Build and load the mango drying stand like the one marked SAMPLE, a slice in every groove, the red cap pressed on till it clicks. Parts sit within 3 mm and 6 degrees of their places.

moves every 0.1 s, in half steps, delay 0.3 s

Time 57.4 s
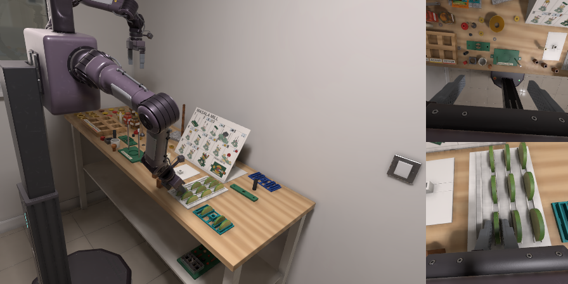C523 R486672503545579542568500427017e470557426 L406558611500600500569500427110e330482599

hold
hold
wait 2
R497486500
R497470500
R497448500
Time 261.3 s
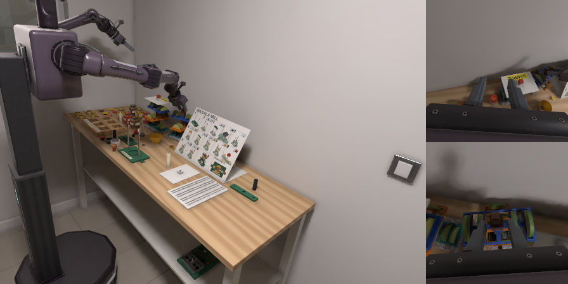C523 R467626660531579554587499450037e437557548 L376549709570562535545500411037e264533654

R460478413496476501500
R467506406493470500500e528494419
R485526403493466500500e523496412
R502538400494464499500e517498410
R515546401493466500500e509504415
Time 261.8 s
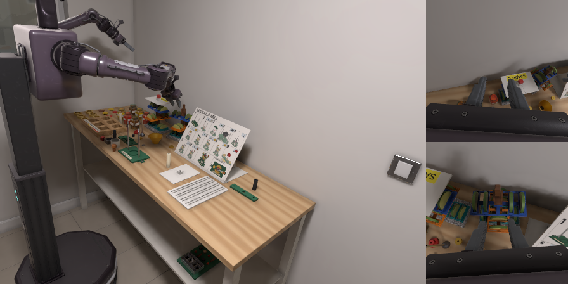C523 R458616641524580556593498463037e447554529 L376549709570562535545500411037e264533654

R523548405493466500500e503504424
R524548407494468499500e500500434
R524548407494468499500
R524546407493468500500
R526548405493468500500
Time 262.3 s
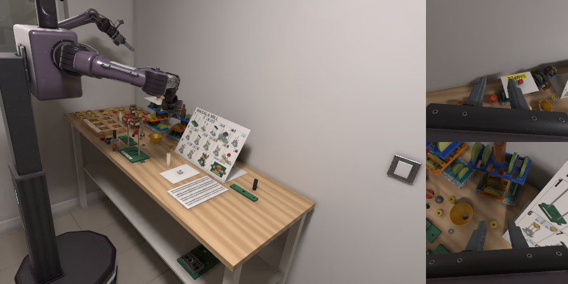C523 R461629613505583555600496497037e451553501 L376549709570562535545500411037e265533654

R526548405494468499500
R526548405494468499500
R527546407494468499500
R526546405494468499500
R526546405494468499500
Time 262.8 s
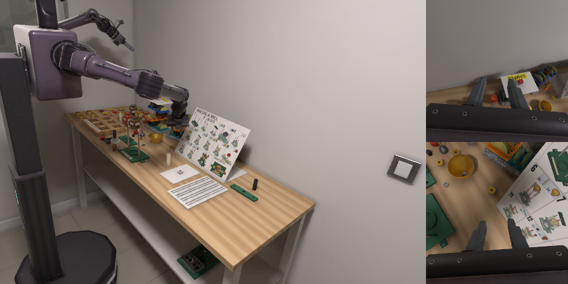C523 R467641590491586550597496525037e449553489 L376549709570562535545500411037e265533654

R526548405492468499500
R524548407493470497500e506498513
R523546412494470499500
R521546429494472499500
R511548450494476499500
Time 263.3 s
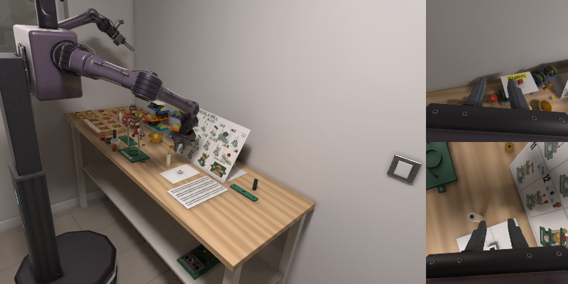C523 R474654564477589540585498553037e448554485 L376549709570562535545500411037e265533654

R505540472496482498500
R499528488499490498500
R498514497499496498500
hold
hold
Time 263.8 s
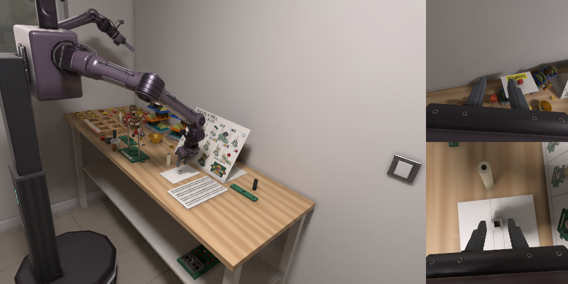C523 R478666550470590531571500570037e449556491 L376549709570562535545500411037e265533654

R498498497500500500500
hold
R497506500
R498514501
R497526500
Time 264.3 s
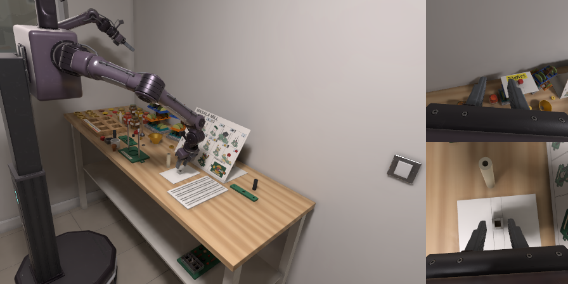C523 R478667549470591530570500571037e449557492 L376549709570562535545500411037e265533654

R496534501
R494530499
R497518500
R497508500
R499502498
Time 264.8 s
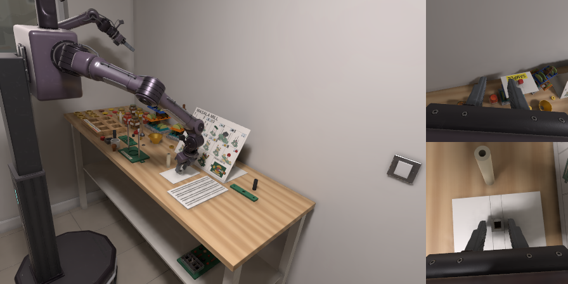C523 R478674550470591530570500571037e449561496 L376549709570562535545500411037e265533654

hold
R497498500500500500481
R497498500
hold
hold
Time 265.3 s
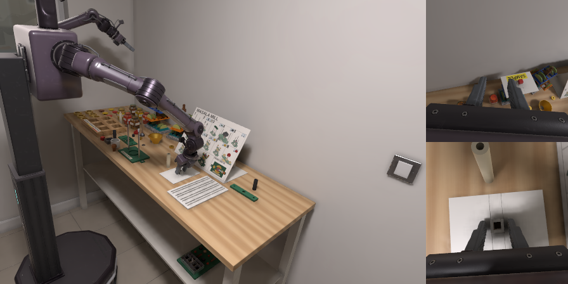C523 R478676550470591530570500571037e449562497 L376549709570562535545500411037e265533654

hold
hold
hold
R499498498500500500493
R499498498500500500504
hold
hold
hold
R496498498
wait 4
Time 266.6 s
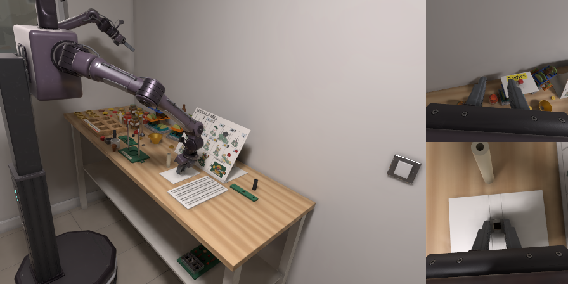C523 R478676550470591530570500571023e449562497 L376549709570562535545500411037e265533654

hold
R497498502
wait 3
R499488498
R498472497
R498448497
R498428497
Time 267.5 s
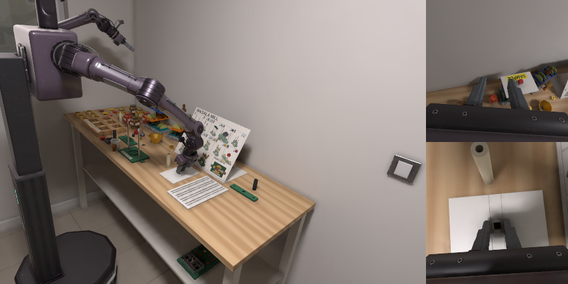C523 R477676550470591530570500571023e449562497 L376549709570562535545500411037e265533654

R500416497500504500500
R499416498500510500500
R500432500500518500500
R501448504501524502500
R501454512501530502500
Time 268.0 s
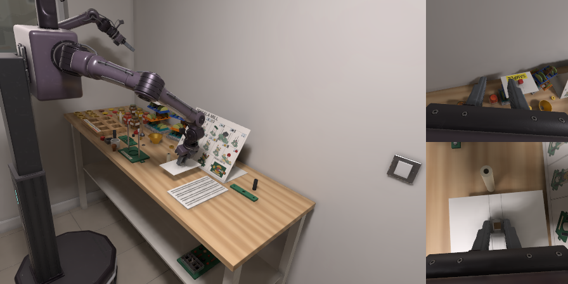C523 R478659550471591530572500569023e449552486 L376549709570562535545500411037e265533654

R504456519500536500500
R503456525500538500500
R501456526500536500500
R503456528500536500500e495486489
R504456527500536500500
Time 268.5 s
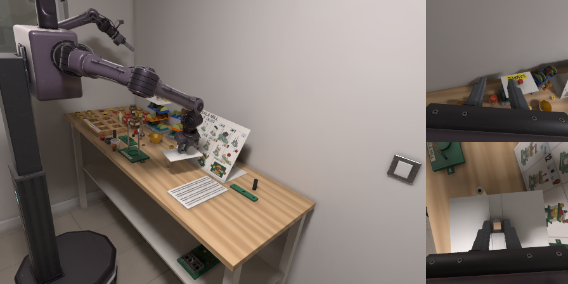C523 R479646553479591536587500550023e446549478 L376549709570562535545500411037e265533654

R504454527500536500500
R503456525500536500500
R503456528503536500500
R503454528503538500500
R503456525500538500500
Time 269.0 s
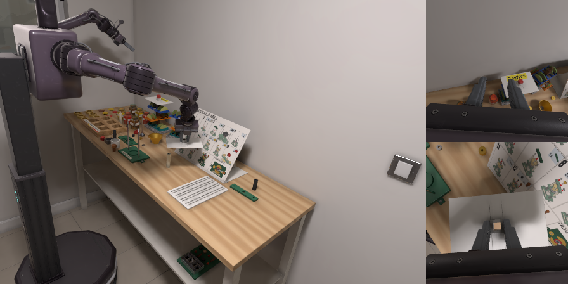C523 R480634560493591541599500517023e444546473 L376549709570562535545500411037e265533654

R502456523500536500500
R503456525500536500500
R505456524500536500500
R503456525500536500500
R502456523500538500500
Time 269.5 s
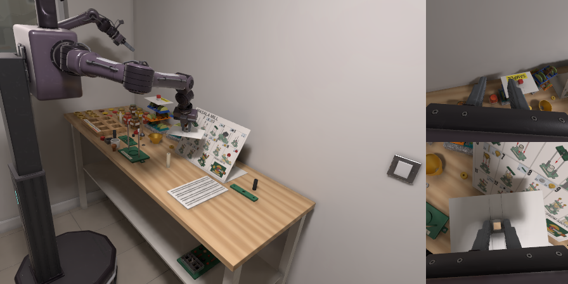C523 R481623568508591542598500482023e444544473 L376549709570562535545500411037e265533654

R502454523500538500500e516486536
R503456522500536500500
R502460520500532500500
R502468516500528500500
R501476512500520500500
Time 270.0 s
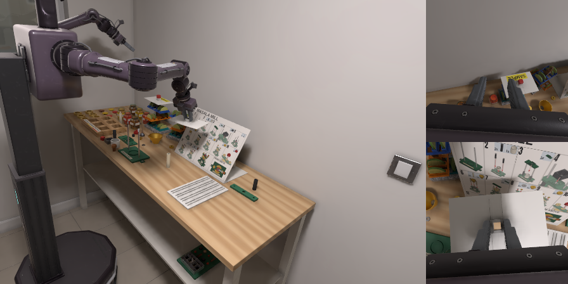C523 R483609576523591535584500446023e448541480 L376549709570562535545500411037e265533654

R499484506500512500500
hold
hold
hold
hold
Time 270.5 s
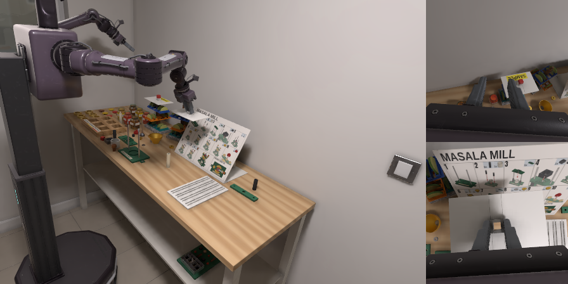C523 R484603580529591530572500431023e449540486 L376549709570562535545500411037e265533654

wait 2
R500500497
hold
R498498497
hold
B500501501
B501507511
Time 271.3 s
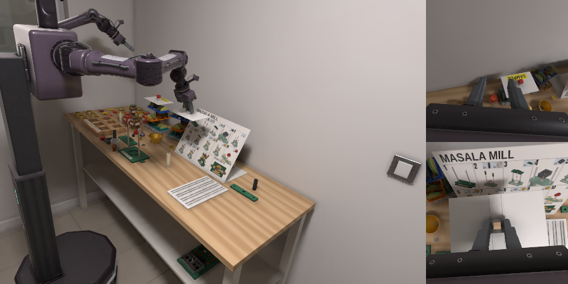C523 R484603579529591530572500430023e449540486 L376549709570562535545500411037e265533654

B502519527
B503531544
B504540555
B504543560
B503540556
B502531544
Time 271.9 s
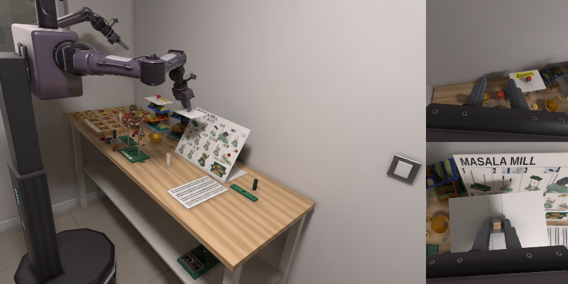C523 R477604595526591533577501436023e448540501 L361548716567562541551501414037e251533655

B502519527
hold
hold
hold
hold
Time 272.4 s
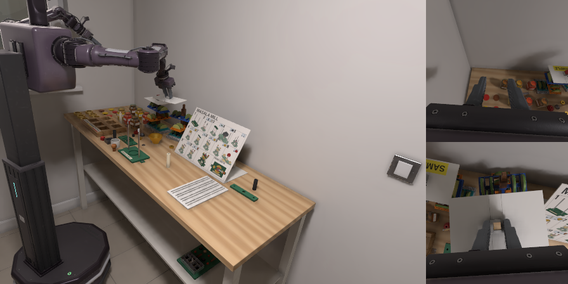C523 R446602639522591536587499451023e440540538 L309550737560562551566499425037e218533653

hold
hold
hold
hold
hold
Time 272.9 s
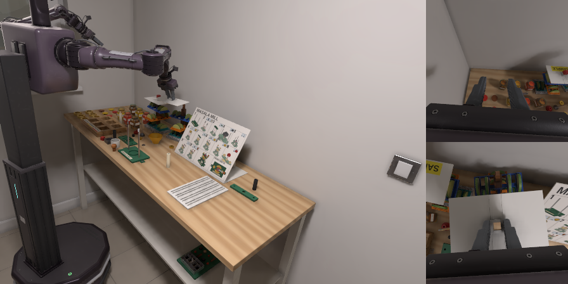C523 R450604637520591536587500451023e440540538 L313549735559562552566500425037e218533653

hold
R504512492 L502498496
R501522492
R500524490502500499500
R500522490
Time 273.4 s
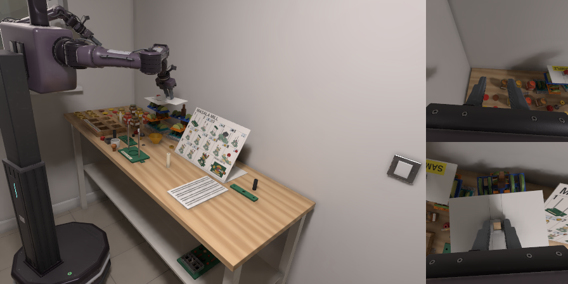C523 R450604637521591537587500451023e440540538 L312549735559562552566500425037e218533653

R501514492
R501504494
hold
hold
hold
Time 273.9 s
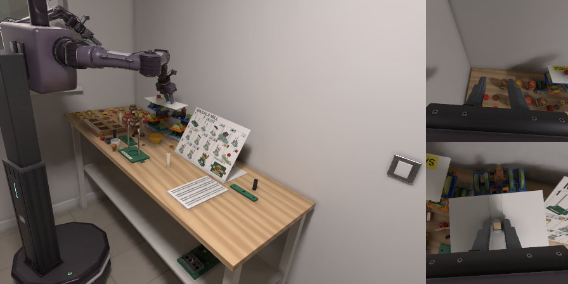C523 R450609635521591537587500451023e440542535 L312549735559562552566500425037e218533653

hold
R497496500
R497494500
hold
hold
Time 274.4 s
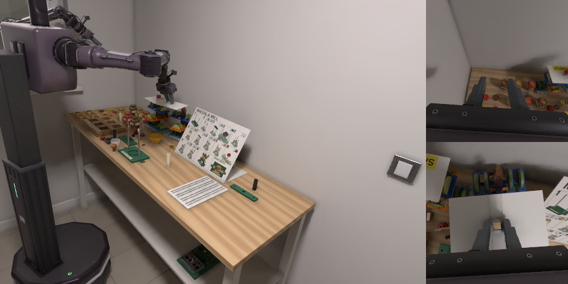C523 R450609635521591537587500451023e440542535 L312549735559562552566500425037e218533653

hold
R503498505
R512498516
R522500531
R531500544
R534498552
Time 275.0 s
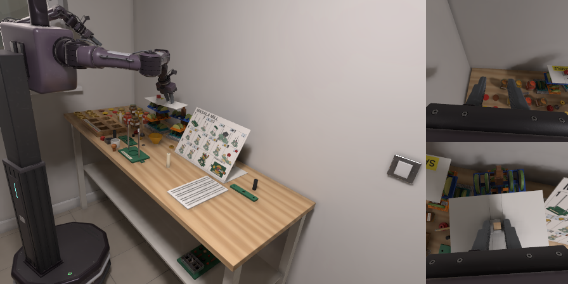C523 R450609636521590537587500451023e440542536 L312549735559562552566500425037e218533653

R537496552
R537496552
R536496551e489492564
R534498547
R531502544
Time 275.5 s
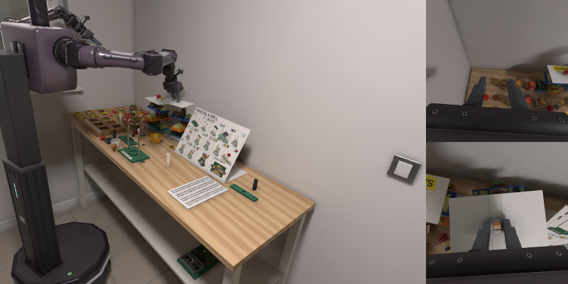C523 R460609650521591537587500451023e439542552 L312549735559562552566500425037e218533653

R521512529
R509522513 L500498497
R504524502
R502522496
R498520494
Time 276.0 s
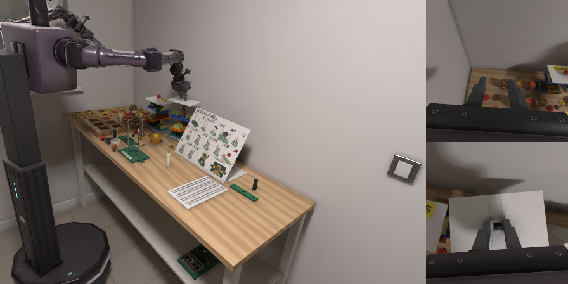C523 R468611661521591537587500451023e436542563 L312549735559562552566500425037e218533653

R498522497
R498526497
R499526498
R500520497
R499514496500500500514
